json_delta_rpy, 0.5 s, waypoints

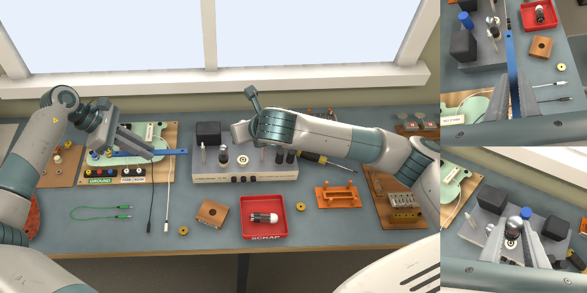R 667 120 225, 63 21 -75, 32 -95 0, 27. L 618 380 192, 2 -64 -76, -100 -3 0, 15. Base. Camera 39 163 957, 61 2 -79, 0 -100 -3

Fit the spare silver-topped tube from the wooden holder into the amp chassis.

{"right": {"position": {"x": 6.1, "y": -4.8, "z": -56.9}, "rotation": {"roll": 0.1, "pitch": -0.3, "yaw": -1.0}, "grip": 0.00}, "left": {"position": {"x": -0.1, "y": 0.0, "z": 0.4}, "rotation": {"roll": -0.2, "pitch": 0.3, "yaw": -0.1}, "grip": 0.00}, "base": {"forward": 0.9, "left": -0.5, "turn_left": 0.0}}
